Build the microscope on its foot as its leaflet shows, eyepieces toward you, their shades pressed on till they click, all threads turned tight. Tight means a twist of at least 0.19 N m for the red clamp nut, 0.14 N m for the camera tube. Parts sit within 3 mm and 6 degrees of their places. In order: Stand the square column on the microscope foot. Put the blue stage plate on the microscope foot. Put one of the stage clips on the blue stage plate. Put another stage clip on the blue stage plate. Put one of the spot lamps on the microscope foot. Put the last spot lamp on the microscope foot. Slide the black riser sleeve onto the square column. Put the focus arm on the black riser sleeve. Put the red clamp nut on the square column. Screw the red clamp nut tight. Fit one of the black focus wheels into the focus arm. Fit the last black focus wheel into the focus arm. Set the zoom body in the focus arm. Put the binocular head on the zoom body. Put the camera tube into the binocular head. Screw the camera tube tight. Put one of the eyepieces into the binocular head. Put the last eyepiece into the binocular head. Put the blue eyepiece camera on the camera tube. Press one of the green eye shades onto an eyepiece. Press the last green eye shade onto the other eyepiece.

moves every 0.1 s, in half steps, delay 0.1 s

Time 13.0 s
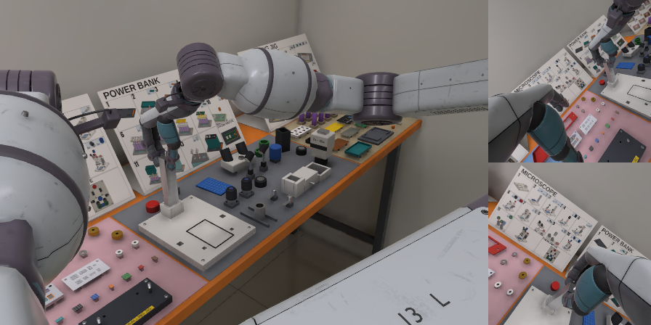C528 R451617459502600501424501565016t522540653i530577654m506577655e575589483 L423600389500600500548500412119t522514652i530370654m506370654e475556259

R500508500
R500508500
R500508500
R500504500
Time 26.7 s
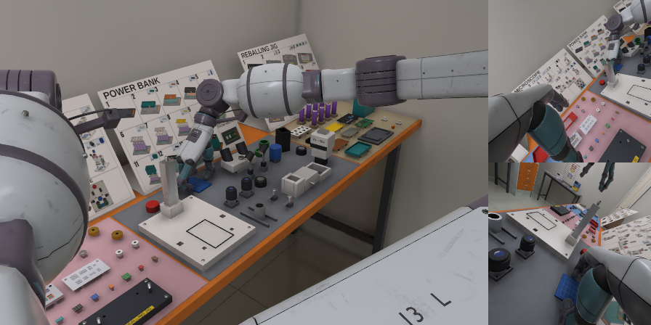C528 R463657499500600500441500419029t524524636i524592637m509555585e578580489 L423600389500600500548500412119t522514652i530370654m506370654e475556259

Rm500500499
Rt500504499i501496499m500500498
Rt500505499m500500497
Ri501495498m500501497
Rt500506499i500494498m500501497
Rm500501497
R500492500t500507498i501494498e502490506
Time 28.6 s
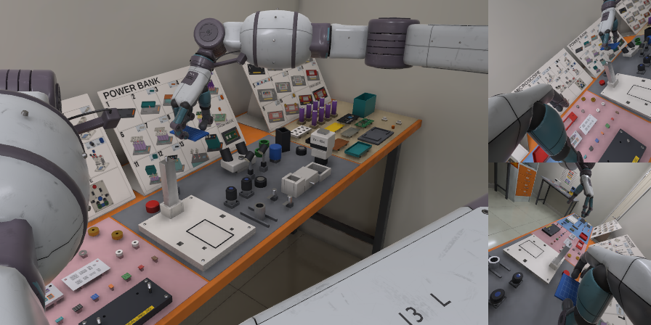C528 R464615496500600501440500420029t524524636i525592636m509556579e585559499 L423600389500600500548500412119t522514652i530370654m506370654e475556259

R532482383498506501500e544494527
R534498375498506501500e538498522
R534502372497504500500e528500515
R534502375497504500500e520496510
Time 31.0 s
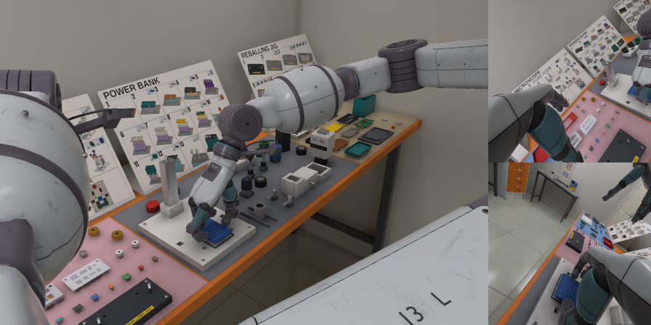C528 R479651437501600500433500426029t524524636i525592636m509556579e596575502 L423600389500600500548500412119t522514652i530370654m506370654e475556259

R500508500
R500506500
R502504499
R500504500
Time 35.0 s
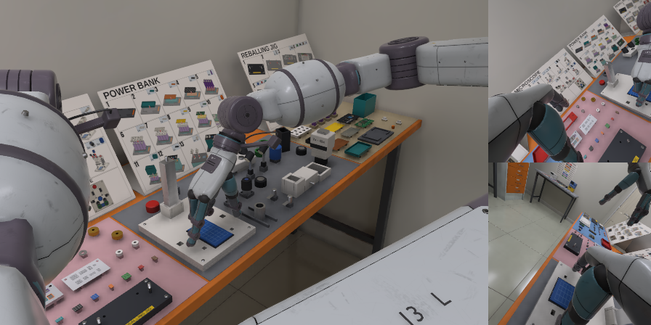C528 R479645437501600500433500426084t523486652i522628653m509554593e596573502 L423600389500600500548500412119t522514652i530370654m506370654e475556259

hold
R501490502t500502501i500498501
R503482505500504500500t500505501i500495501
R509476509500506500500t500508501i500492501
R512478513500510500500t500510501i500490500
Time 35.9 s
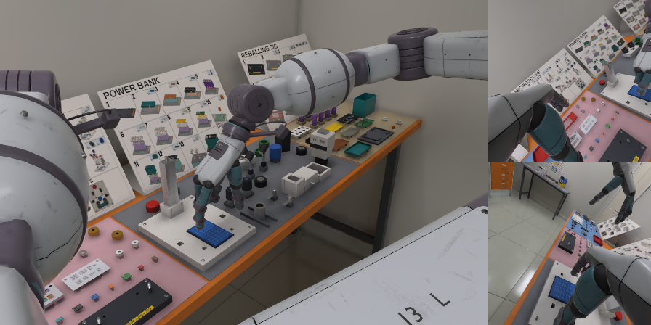C528 R484639443500600499422500437059t522502655i522610655m509554593e606567508 L423600389500600500548500412119t522514652i530370654m506370654e475556259

R537496545500534503500t499505499i499489500
R537498545500534503500t500508500i500489500e561486523
R538500546500536503500t500510500i501489500
R537500545500536503500t500511500i501489500
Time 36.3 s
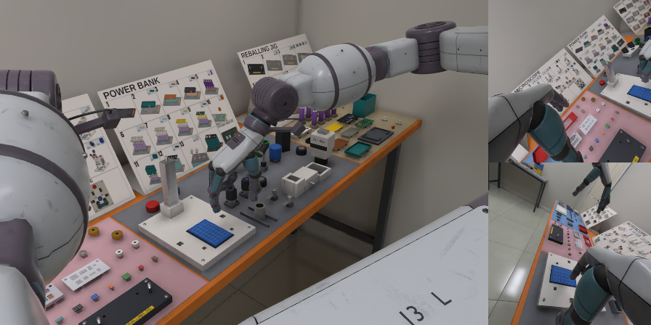C528 R492638451498600499409498458046t521508653i521597655m509554593e619565513 L423600389500600500548500412119t522514652i530370654m506370654e475556259

R537500545500536503500t500510500i501489500
R538500546500536503500t500510500i501489500
R540502545500536500500t500510500i500495500e557504511
R538500546500534500500t500511500i500496500
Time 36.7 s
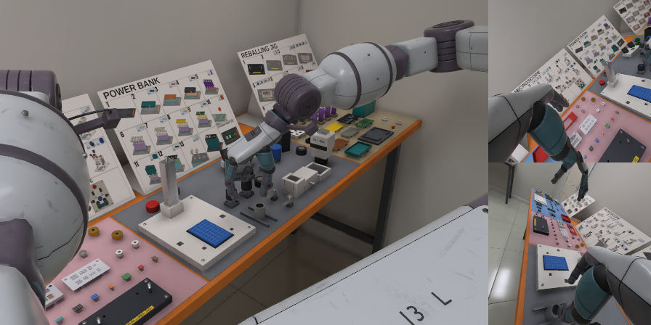C528 R499638460496600499402496480030t521519653i523585655m509554593e629567515 L423600389500600500548500412119t522514652i530370654m506370654e475556259

R537500545501534502500t500511500i500498500
R536502543500534503500t500503500i500499500
R536502540500534503500t501503499i501495499m500500499
R534500540501532502500t500501500i500499500m500501500e541506503
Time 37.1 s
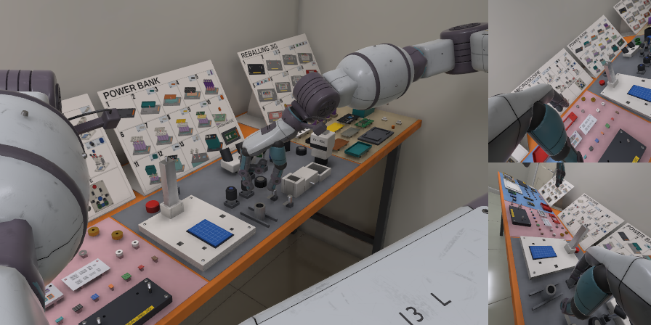C528 R508638470494600499400494508017t521530654i523581655m509554593e642570516 L423600389500600500548500412119t522514652i530370654m506370654e475556259

R531502537501528502500t500505500e533502501
R525502531500526500500m500500501
R524506527500522500500t500504499i500497499m500500499
R519508523500518500500t500502500i500501500m499500500
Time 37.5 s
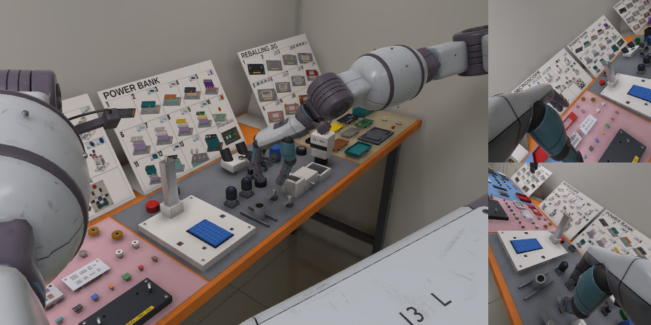C528 R514638477493600500404494528012t521535653i523580655m509554593e649571516 L423600389500600500548500412119t522514652i530370654m506370654e475556259

R514510517500512500500
R507512510502508499500m500500501
R504516502
R500516500
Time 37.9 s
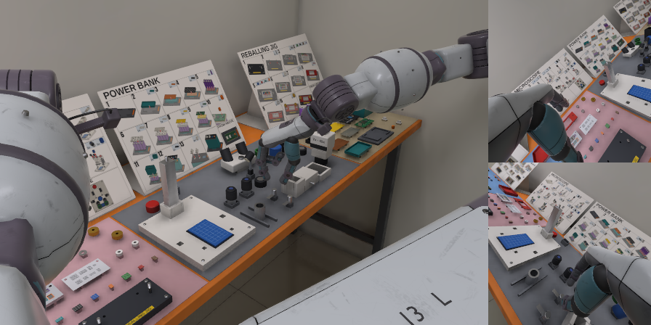C528 R516640480493600501407494535011t522536653i523580655m508555593e651572515 L423600389500600500548500412119t522514652i530370654m506370654e475556259

R500510500
hold
hold
R498514501
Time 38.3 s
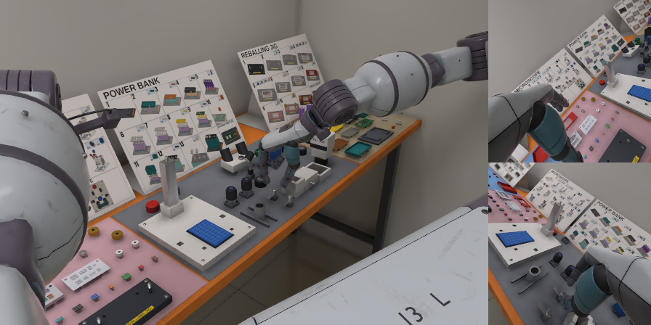C528 R517642480494600501407494536011t522536653i523580655m509555593e650573515 L423600389500600500548500412119t522514652i530370654m506370654e475556259

R498530501
R497536500
R498528501501500502500e498510497
R500516500
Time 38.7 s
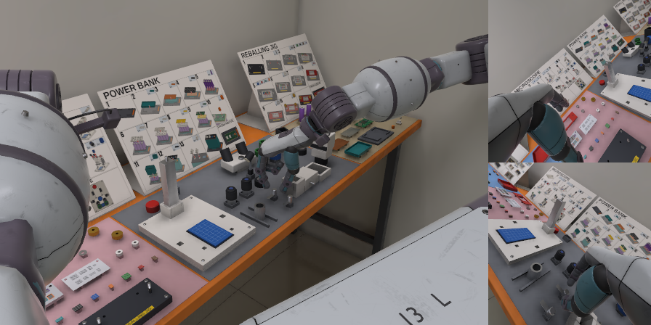C528 R516647480494600501407494536011t522536653i523580655m509555593e650575515 L423600389500600500548500412119t522514652i530370654m506370654e475556259

R500504500
hold
Rt500502500i500499500
Rt500506500i501496500
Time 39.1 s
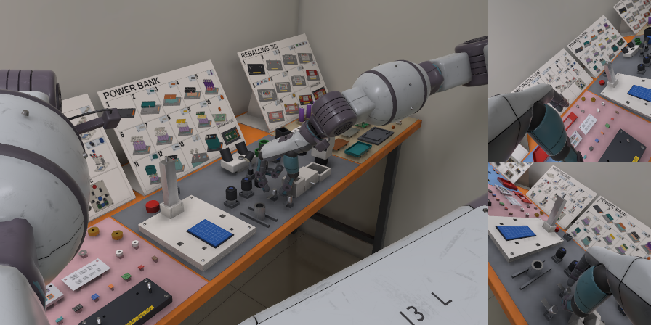C528 R516649480493600502407493536011t522536653i523580655m509555593e650576514 L423600389500600500548500412119t522514652i530370654m506370654e475556259

hold
Rt499505500i500496500
Rt500504500i500496500
Ri500496500
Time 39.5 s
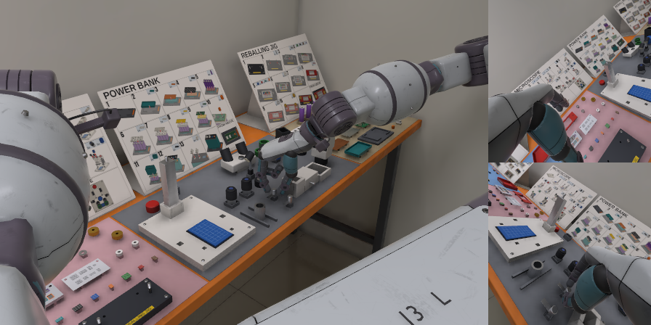C528 R516649480493600502407493536002t521542653i524575655m509555593e650576514 L423600389500600500548500412119t522514652i530370654m506370654e475556259

Rt500502499i500498499m500500499
Rt501507498i501494498m500500497
Rt501512496i502490496m500499496
Rt501512496i502489497m500500496
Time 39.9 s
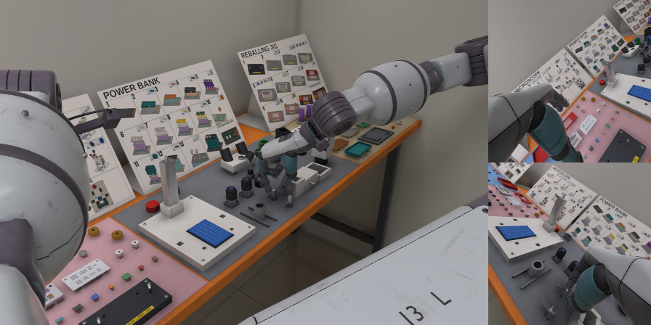C528 R516649480493600502407493536000t522544653i524573654m509554591e650576514 L423600389500600500548500412119t522514652i530370654m506370654e475556259

Rt501512496i502489497m500500496
Rt501512496m500500496
Ri501488496m500500496
Ri501489496m500500496
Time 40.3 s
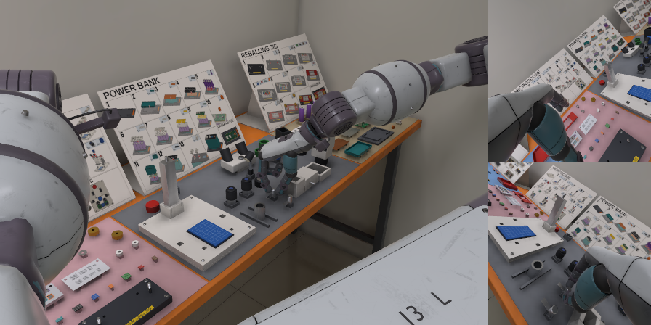C528 R516649480493600502407493536000t521545653i524573654m509554586e650576514 L423600389500600500548500412119t522514652i530370654m506370654e475556259

R500492500
R500486500t502511497m500500496
R500478500
R500474500t502512496m500500497
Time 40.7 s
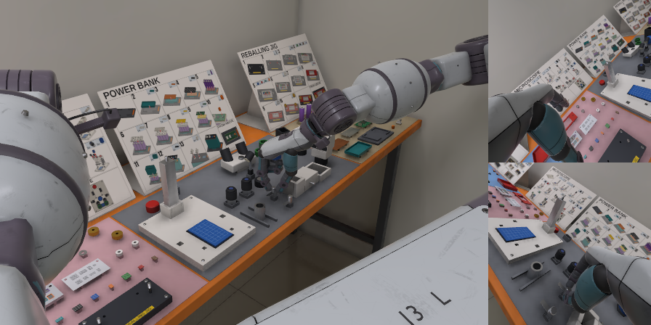C528 R516646480493600502407493536000t522545653i524573654m509555581e650575515 L423600389500600500548500412119t522514652i530370654m506370654e475556259

R500456500t501512496m500501498
R497440495e496468508
R479434471e467472506
R458444441e434486501
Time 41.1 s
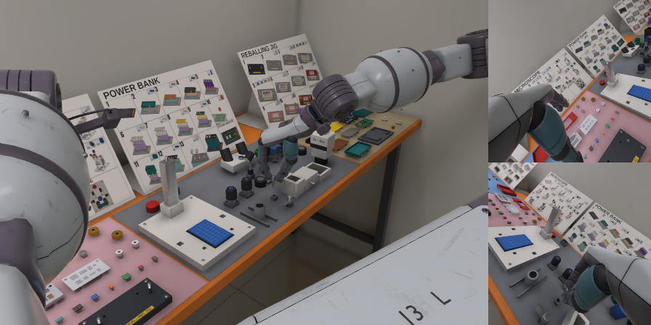C528 R515635478493600502407492536000t521545653i524573654m509556579e648570516 L423600389500600500548500412119t522514652i530370654m506370654e475556259

R439466415e405504492
R431486404e390514483
R428498399e385522477
R431502400e385522469
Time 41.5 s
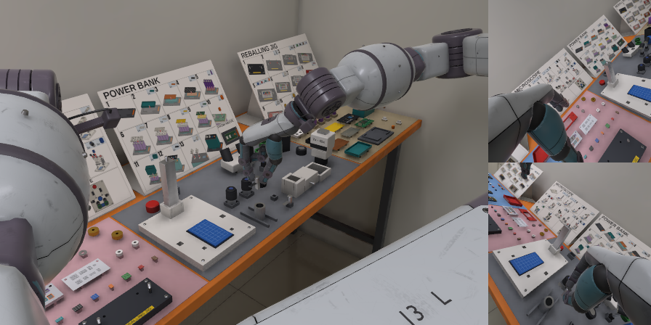C528 R501631460493600502407493536000t521545653i524573654m509556579e627572513 L423600389500600500548500412119t522514652i530370654m506370654e475556259

R435506406500500500500e391520465
R443518418e408522465
R463538448e447530474
R483550476e478532484
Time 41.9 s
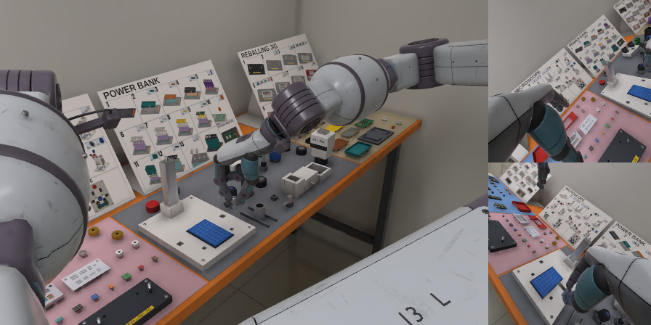C528 R489634444494600502407494536000t521545653i524573654m509556579e608577507 L423600389500600500548500412119t522514652i530370654m506370654e475556259

R498548494e499528491
R500534500e504520495
R501516502
hold
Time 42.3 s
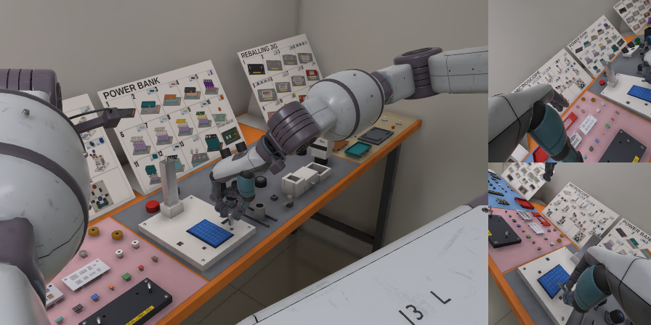C528 R489642443494600502407493536000t521545653i524573654m509556579e608581505 L423600389500600500548500412119t522514652i530370654m506370654e475556259

R500500500
hold
hold
R503504500502498503500
R504508499505496507500
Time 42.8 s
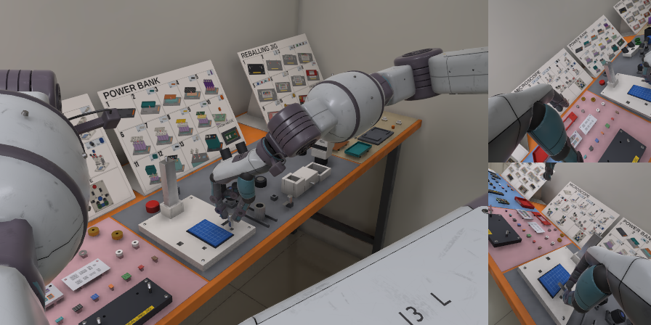C528 R489642443493600502407493536000t521545653i524573654m509556579e608582505 L423600389500600500548500412119t522514652i530370654m506370654e475556259

R503510498503496505500
R502508499
R500506500
R500504500
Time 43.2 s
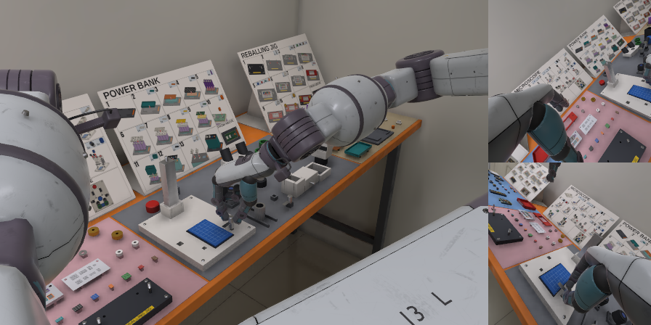C528 R489644443490599504406490533000t521545653i524573654m509556579e610583505 L423600389500600500548500412119t522514652i530370654m506370654e475556259

R500504500
hold
R500504500
hold
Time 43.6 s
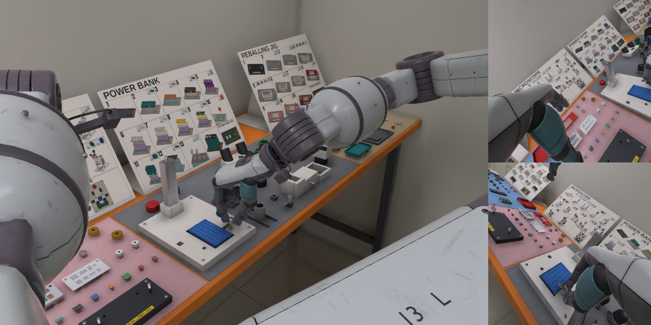C528 R489645443490599504406490533000t521545653i524573654m509556579e610583505 L423600389500600500548500412119t522514652i530370654m506370654e475556259

R500506500
R500508500
R500510500
R500510500
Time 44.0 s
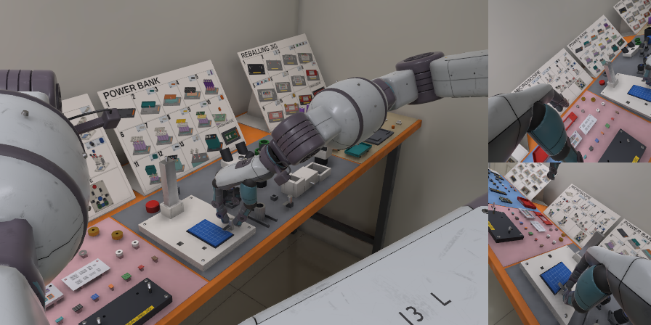C528 R489646443491599504406490533000t521545653i524573654m509556579e610584505 L423600389500600500548500412119t522514652i530370654m506370654e475556259

R500510500
R500508500
hold
hold
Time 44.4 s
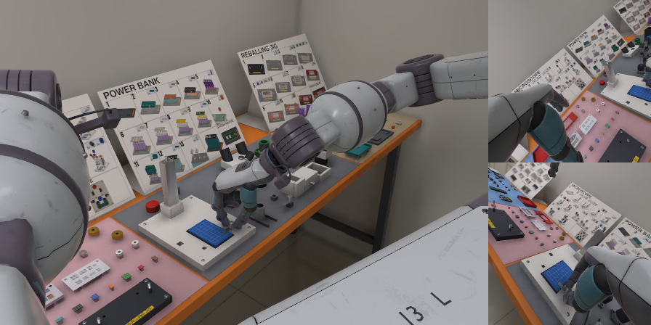C528 R489648443490599504406490533000t521545653i524573654m509556579e610585505 L423600389500600500548500412119t522514652i530370654m506370654e475556259

Rt501506498i501494498
Rt500499500i500499500
Ri500501500
hold
Rt500499500i500501500
Ri500501500
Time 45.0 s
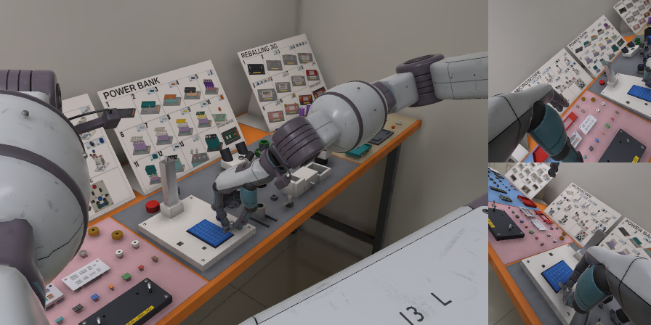C528 R489648443491599504406490533001t521543653i524575654m509556579e610585505 L423600389500600500548500412119t522514652i530370654m506370654e475556259

Rt500497500i499502500
Ri499502500
Ri500501500
Rt500498500
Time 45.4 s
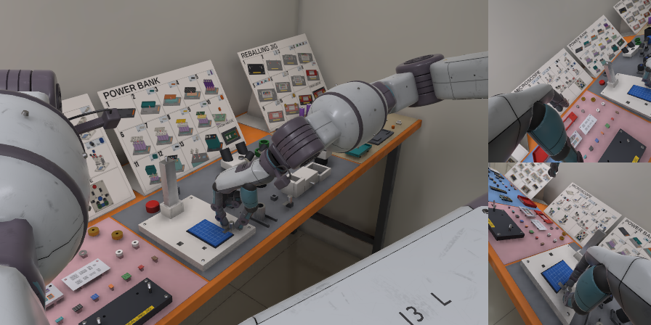C528 R489648443491599504406490533003t521542652i524576654m509556579e610585505 L423600389500600500548500412119t522514652i530370654m506370654e475556259

R502490499i500498500
R502474499t501498500e497482507
R506456501500494500500t501498500i500499500m500499503e505468514
R512448506500482500500i500502500m500497505e521456522
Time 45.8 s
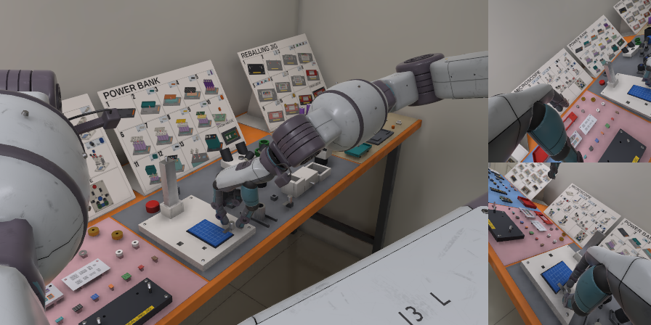C528 R489644443490599504406490533005t521540652i524575654m509556579e610582506 L423600389500600500548500412119t522514652i530370654m506370654e475556259

R518456514500466500500t500496500i500504500m500499509e540450528
R524478523499450498500t499497501i499504501m500501506
R529496526499440498500m500500504
R530502528499436498500m500500503
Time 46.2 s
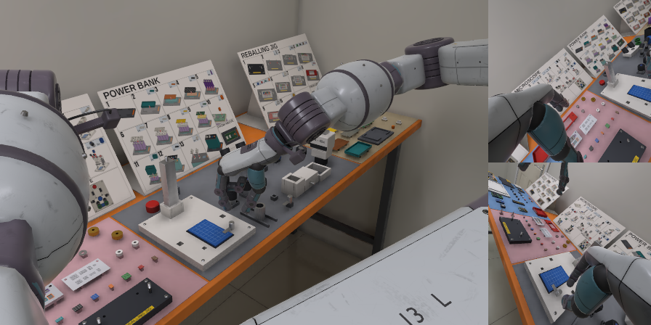C528 R493637445490600501401490506010t521536653i523580655m509554588e620572512 L423600389500600500548500412119t522514652i530370654m506370654e475556259

R529500526497438500500m500500503e541436523
R524498523496444498500m500500503e523426518
R521498522496448498500m500500503e511428512
R519498523499452498500e507450507
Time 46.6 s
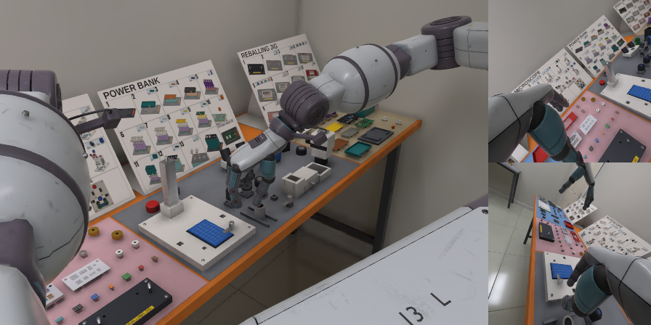C528 R499637450491600497407491465010t521536653i523580655m509554591e626559515 L423600389500600500548500412119t522514652i530370654m506370654e475556259

R519500523499454498500e508476504
R522504521498452497500e503500500
R522502524498446497500e502518499
R524500523499442498500e497538495
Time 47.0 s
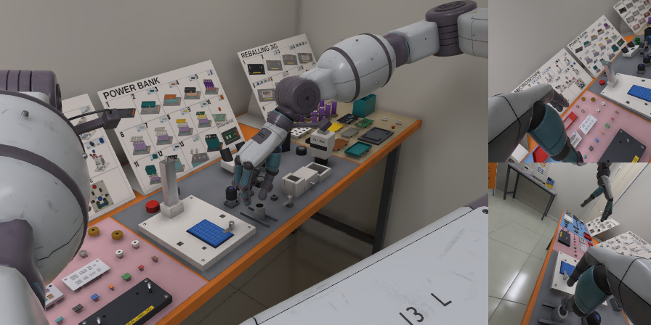C528 R504637454493600495424491436010t521536653i523580655m509554593e627557516 L423600389500600500548500412119t522514652i530370654m506370654e475556259

R524500523499440498500e491538494
R526500523499438498500e479532491
R527502525499436498500e469520491
R527502525500436497500
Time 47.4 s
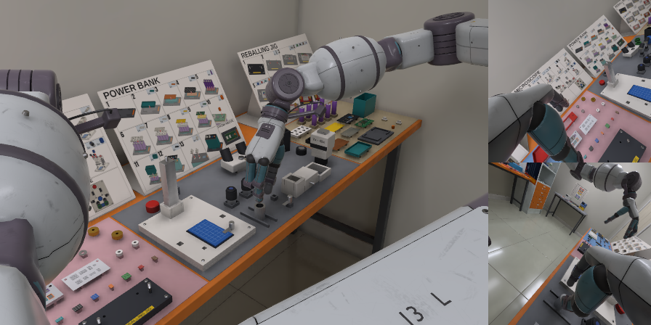C528 R509637459496600492458491410010t521536653i523580655m509554593e624563514 L423600389500600500548500412119t522514652i530370654m506370654e475556259

R526502523500436497500
R526502523500436497500e451504486
R527502525502436496500e451494486
R527500525502436496500e450492484
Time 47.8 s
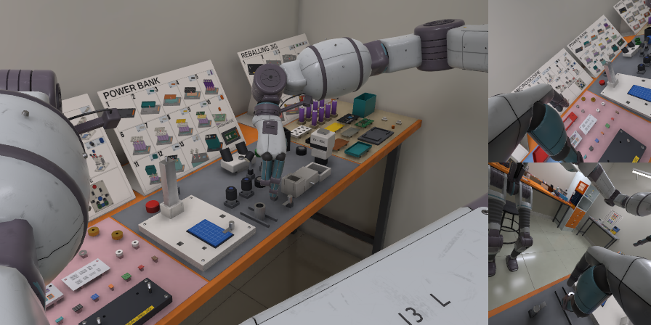C528 R514637463499600491496491401010t521536653i523580655m509554593e619565513 L423600389500600500548500412119t522514652i530370654m506370654e475556259

R526500523502436496500e452492485
R526502523503436498500e452492485
R525504521503438498500e458492486
R522502521503444498500e463494487
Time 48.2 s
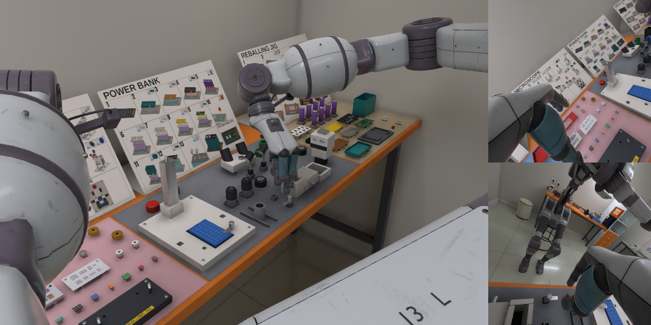C528 R521637469503600492545492411010t521536653i523580655m509554593e609563510 L423600389500600500548500412119t522514652i530370654m506370654e475556259

R519508516502454496500e470494489
R514516512503466498500
R509524506
R504524502502494499500
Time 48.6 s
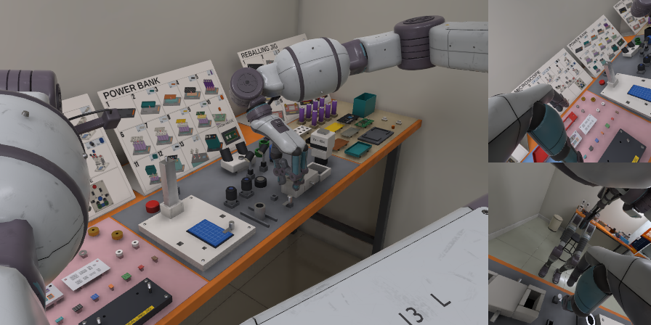C528 R524639472506600494567492426010t521536653i523580655m509554593e605563509 L423600389500600500548500412119t522514652i530370654m506370654e475556259

R501516502
hold
hold
R500504500
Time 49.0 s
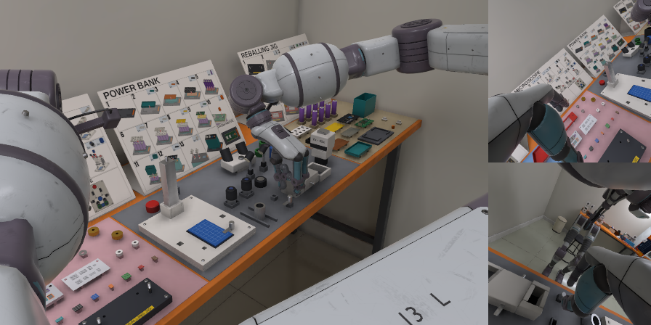C528 R525642472506600495569492428010t521536653i523580655m509554593e604564508 L423600389500600500548500412119t522514652i530370654m506370654e475556259

R502516499
R502528499
R502532499
R502528499
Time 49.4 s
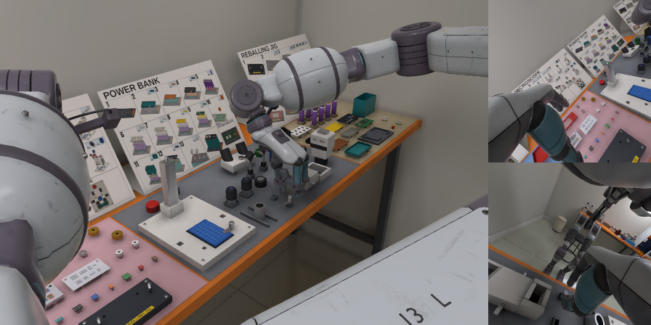C528 R525646472506600495569492428010t521536653i523580655m509554593e604566508 L423600389500600500548500412119t522514652i530370654m506370654e475556259

R500516497
R499506498500500500500e496496498
hold
Rt501503500i501496500
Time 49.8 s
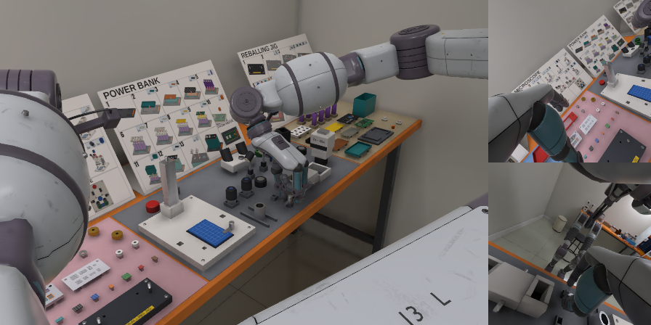C528 R525648472506600495569492428010t521536653i523580655m509554593e603567507 L423600389500600500548500412119t522514652i530370654m506370654e475556259

Rt500506500i501493500
Ri501493500
Rt500505500
Rt500503499i500495499
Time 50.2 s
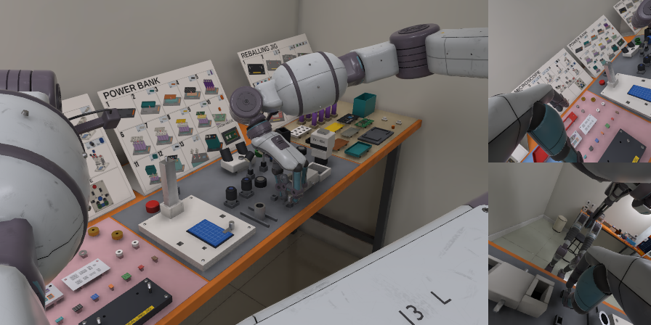C528 R525649472506600495569492428002t521541654i524573656m509554593e603567507 L423600389500600500548500412119t522514652i530370654m506370654e475556259

Rt501506498i501492497m500501497
Ri501493498m500499496
Rm500500496
Rt501507498i501494498m500500496
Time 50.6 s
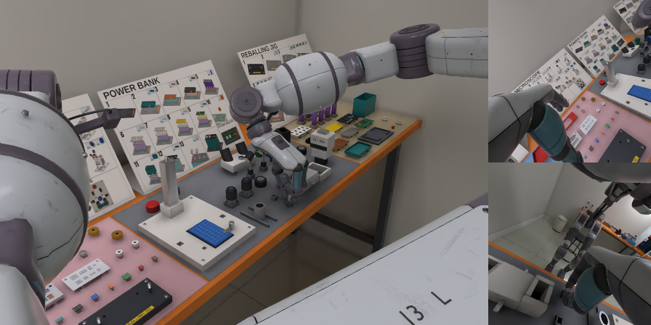C528 R525649471506600495569492428000t521542653i524571655m509553589e604567507 L423600389500600500548500412119t522514652i530370654m506370654e475556259

Ri501493498m500500496
Rt500506499m500500496
R500498500m500500496
R500492500
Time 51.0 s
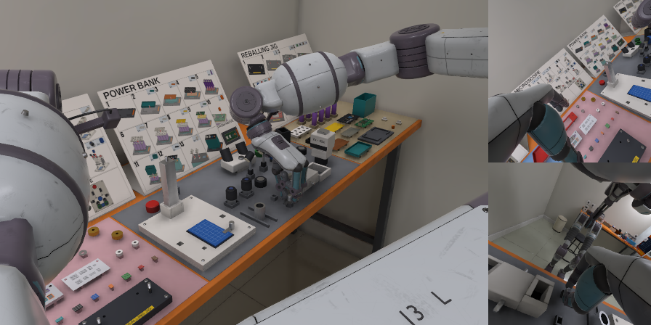C528 R525649471506600495569492428000t521542653i524571655m509554584e604567507 L423600389500600500548500412119t522514652i530370654m506370654e475556259

R500484500t501505499i501495499m500501497
R500478500t501504499i500496499m500501499
R500472500t501503499i500497499m500500501
R500454500i500498499m500500503
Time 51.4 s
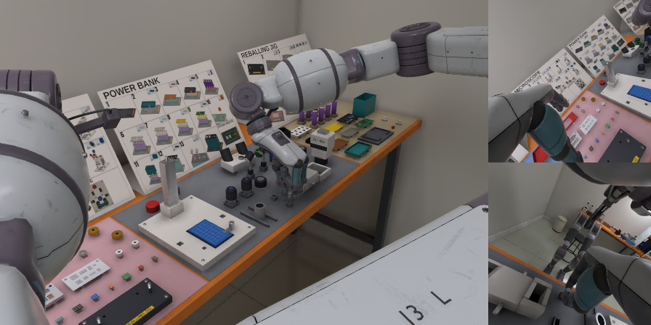C528 R525644471506600495569492428001t521542653i524571655m509555582e604566508 L423600389500600500548500412119t522514652i530370654m506370654e475556259

R499436498500504500500t501502499m500500504e506468508
R487434489500522500500m500500504e509470509
R476446477499542498500t501503499i501497499e513482508
R470470472499556498500t501506499i501495499m500500501e519496509
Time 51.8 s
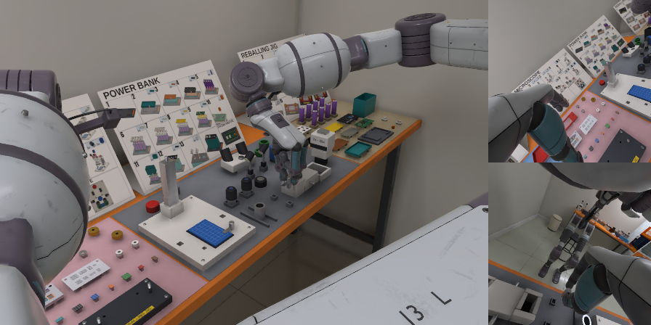C528 R523632469506600494558492419001t521541653i524571655m509555587e606560509 L423600389500600500548500412119t522514652i530370654m506370654e475556259

R467490472500562500500t501508498i501493498m500500497e527502510
R466502470498564501500t501508498i501492498m500500496e530508511
R465500468498564501500t501506498i501493498e533508511
R467502467498564501500t501505499i501494498m500500496e535508512
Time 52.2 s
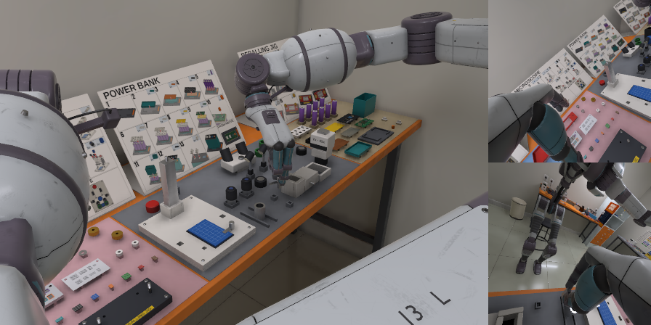C528 R515631463504600493517493402000t521542653i524571655m509555583e611561511 L423600389500600500548500412119t522514652i530370654m506370654e475556259

R467500467500564503500i501495498m500501498e538504512
R467500467498564504500t501505499i500496499e538500512
R467502467498564504500t501505499m500500501e535496512
R466502470498564504500t501505499e533488511
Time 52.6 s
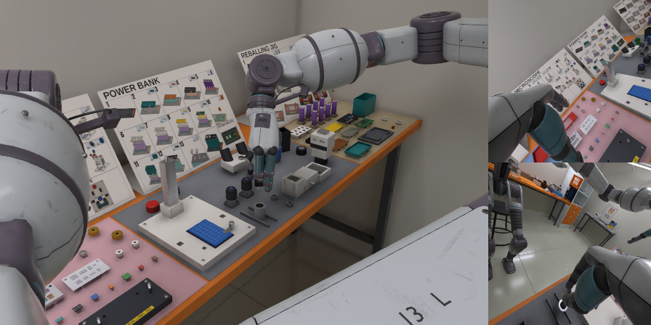C528 R508631457501600493473493404001t521542653i524572655m509555581e617560513 L423600389500600500548500412119t522514652i530370654m506370654e475556259

R465502468500564503500e523482508
R465500468500564503500t501503499i500496499m500500502e517470507
R468500466498562504500i500497499m500500503e509460506
R471500469500558503500t501502499i500498499m500500504
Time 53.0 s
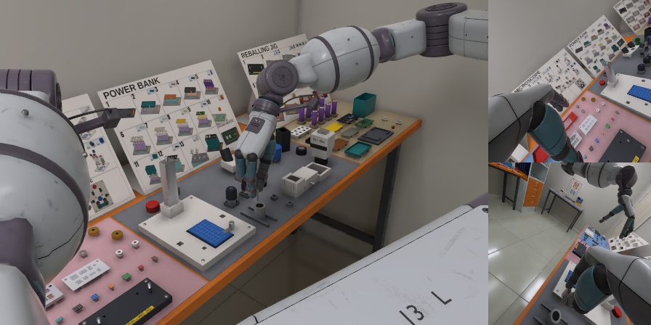C528 R501631450497600494433494426001t521542653i524571655m509555584e620554514 L423600389500600500548500412119t522514652i530370654m506370654e475556259

R473500473500552503500t501502500m500499504
R474500474500548503500t501503499i500497499e482464496
R476502473500546503500t501506499i501495499m500500501e488500497
R474502474501546502500i501494499m500501498e489546495
